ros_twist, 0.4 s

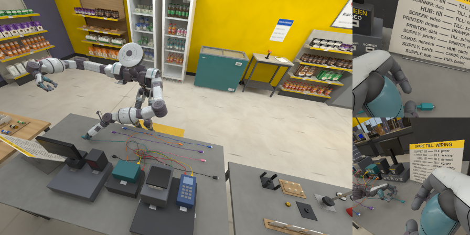R 563 -558 307, -21 73 -65, 96 27 0, 10, tips 24 36 133, 26 80 135, 9 54 92. L 779 -176 44, 5 -72 -69, -100 -6 0, 7, tips 24 -39 133, 26 -78 135, 9 -54 93. Base. Camera 1386 665 1013, -74 -10 -67, -21 97 9

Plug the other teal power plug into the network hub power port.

right_twist: {linear: {x: 0.000, y: 0.000, z: 0.000}, angular: {x: 0.00, y: 0.00, z: 0.00}}
right_gripper: {position: 0.010}
right_thumb: {thumb_x: 0.000, thumb_y: 0.000, thumb_z: 0.000}
right_index: {index_x: 0.000, index_y: 0.000, index_z: 0.000}
right_middle: {middle_x: 0.000, middle_y: 0.000, middle_z: 0.000}
left_twist: {linear: {x: 0.007, y: -0.072, z: -0.035}, angular: {x: 0.00, y: 0.00, z: -0.02}}
left_gripper: {position: 0.013}
left_thumb: {thumb_x: 0.002, thumb_y: 0.009, thumb_z: 0.000}
left_index: {index_x: 0.000, index_y: -0.008, index_z: 0.001}
left_middle: {middle_x: 0.000, middle_y: 0.000, middle_z: 0.000}
cmd_vel: {linear: {x: 0.000, y: 0.000}, angular: {z: 0.000}}
